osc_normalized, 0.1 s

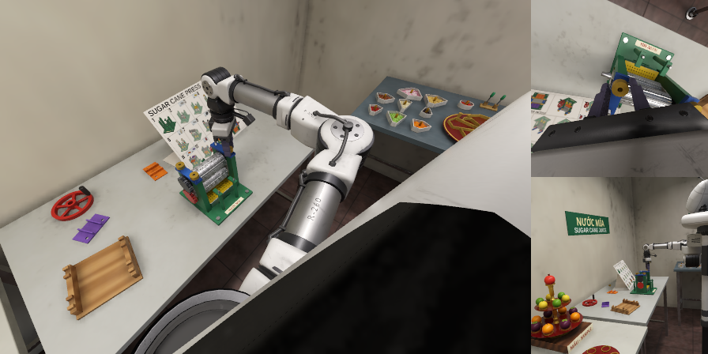R 746 -241 206, 0 0 -100, -76 64 0, 34. Base. Head -34 49. Camera 235 -44 666, 55 -37 -75, -56 -83 0

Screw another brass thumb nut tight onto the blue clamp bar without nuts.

[-0.004, 0.004, 0.003, 0.000, 0.001, 0.279, 0.25, 0.000, 0.000, 0.000, 0.000, 0.000]
